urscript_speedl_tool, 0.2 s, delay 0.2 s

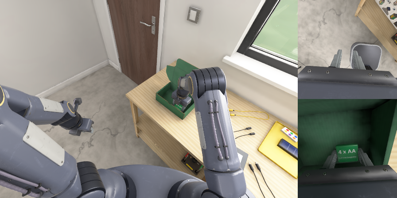R 194 743 508, 0 100 0, 71 0 -70, 58. L -297 616 285, 2 98 17, 99 0 -11, 30. Base. Head 6 52. Camera 767, 0 79 61, 100 0 0

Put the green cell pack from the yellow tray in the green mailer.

speedl(in_tool([-0.002, -0.001, 0.001, 0.00, 0.00, 0.00]), a=5) # right
rq_move(87) # right
speedl(in_tool([0.000, 0.000, 0.000, 0.00, 0.00, 0.00]), a=5) # left
rq_move(185) # left
set_base([0.000, 0.000, 0.00])
set_head([0.00, 0.00])
